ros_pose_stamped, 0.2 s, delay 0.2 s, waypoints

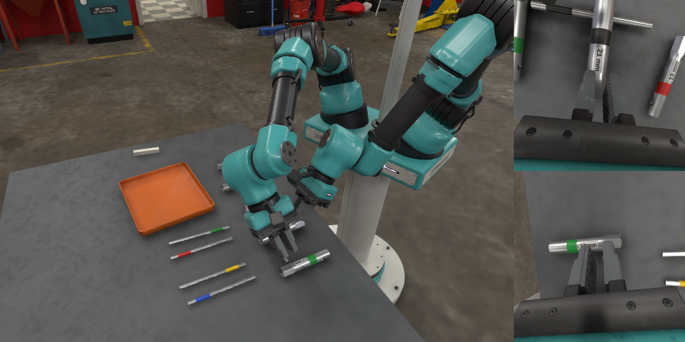R 744 183 63, -1 59 -81, 95 -25 -20, 13. L 631 121 47, 53 -14 -83, -26 -96 0, 14. Camera 1143 498 642, -57 -57 -60, -71 71 -1
right_pose: {position: {x: 0.7438, y: 0.1826, z: 0.0630}, orientation: {x: -0.770, y: -0.557, z: -0.177, w: 0.256}}
right_gripper: {position: 0.0129}
left_pose: {position: {x: 0.6306, y: 0.1206, z: 0.0474}, orientation: {x: 0.949, y: -0.128, z: 0.285, w: 0.037}}
left_gripper: {position: 0.0138}

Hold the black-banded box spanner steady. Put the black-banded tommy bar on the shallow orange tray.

right_pose: {position: {x: 0.7338, y: 0.1362, z: 0.0916}, orientation: {x: -0.770, y: -0.557, z: -0.177, w: 0.256}}
right_gripper: {position: 0.0434}
left_pose: {position: {x: 0.6257, y: 0.1240, z: 0.0492}, orientation: {x: 0.949, y: -0.128, z: 0.286, w: 0.037}}
left_gripper: {position: 0.0523}
